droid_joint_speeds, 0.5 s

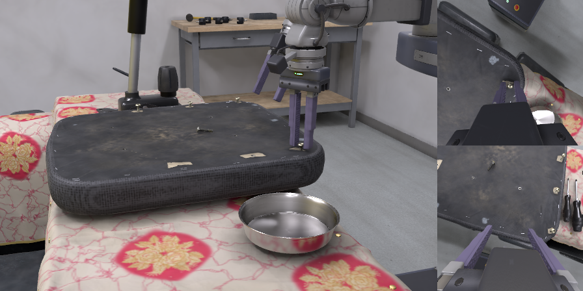R joints -12 21 26 0 -62 0, 596 -55 117, 46 10 -88, 21 -98 0, 80. L joints 6 91 98 0 -90 -150, 638 228 89, 0 0 -100, -58 82 0, 18. Torso joints 698. Camera 1019 1029 378, -25 -91 -32, -96 27 -1

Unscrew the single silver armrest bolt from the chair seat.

[0.00, 0.000, 0.000, 0.00, 0.00, 0.00, 0.00, 0.00, 0.000, 0.000, 0.00, 0.00, -0.45, 0.88, 0.000]
